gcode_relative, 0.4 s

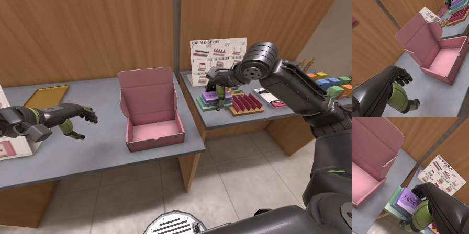R 455 -257 1043, 1 0 -100, 100 4 1, 69, tips 16 4 124, 21 89 125, 4 89 125, -12 89 122, -28 84 109. L 445 216 1018, 17 -9 -98, -85 48 -19, 50, tips 15 -14 124, 21 -79 126, 4 -80 125, -12 -79 121, -28 -82 109. Base. Camera 101 -19 1357, 68 -16 -71, -23 -97 0

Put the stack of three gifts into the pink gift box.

T1 G91 G1 X-34.3 Y77.5 Z-16.0 A0.5 B0.4 C-1.6 S54.6
T2 G91 G1 X0.0 Y0.4 Z-0.1 A0.0 B0.0 C0.0 S50.4
